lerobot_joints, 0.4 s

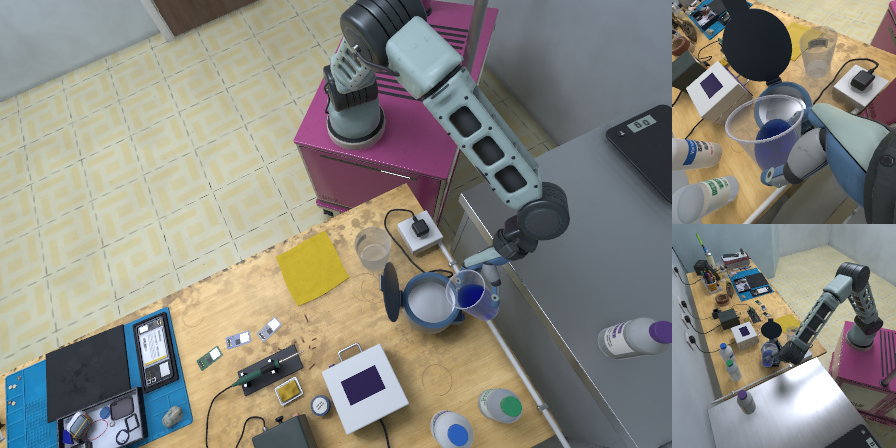R joints -37 29 24 94 127 -68 31, 764 392 147, 77 25 -59, -15 -82 -55, 55, tips 12 5 105, 18 74 105, 3 72 106, -10 69 102, -23 71 92. Camera 994 288 959, -33 -26 -91, -35 93 -14
{"j1.pos": -37.2, "j2.pos": 29.4, "j3.pos": 23.6, "j4.pos": 94.4, "j5.pos": 126.6, "j6.pos": -68.1, "j7.pos": 31.0, "grip.pos": 69, "thumb_x.pos": 12.5, "thumb_y.pos": 5.5, "thumb_z.pos": 104.8, "index_x.pos": 17.8, "index_y.pos": 74.3, "index_z.pos": 105.5, "middle_x.pos": 3.1, "middle_y.pos": 72.5, "middle_z.pos": 105.6, "ring_x.pos": -10.4, "ring_y.pos": 69.1, "ring_z.pos": 102.2, "little_x.pos": -23.1, "little_y.pos": 70.6, "little_z.pos": 91.9}

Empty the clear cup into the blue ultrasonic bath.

{"j1.pos": -33.3, "j2.pos": 26.2, "j3.pos": 25.2, "j4.pos": 98.4, "j5.pos": 129.0, "j6.pos": -57.1, "j7.pos": 34.6, "grip.pos": 51, "thumb_x.pos": 13.7, "thumb_y.pos": 22.9, "thumb_z.pos": 103.8, "index_x.pos": 16.8, "index_y.pos": 64.3, "index_z.pos": 105.5, "middle_x.pos": 3.3, "middle_y.pos": 65.2, "middle_z.pos": 104.9, "ring_x.pos": -10.4, "ring_y.pos": 68.8, "ring_z.pos": 102.2, "little_x.pos": -23.1, "little_y.pos": 70.6, "little_z.pos": 91.9}
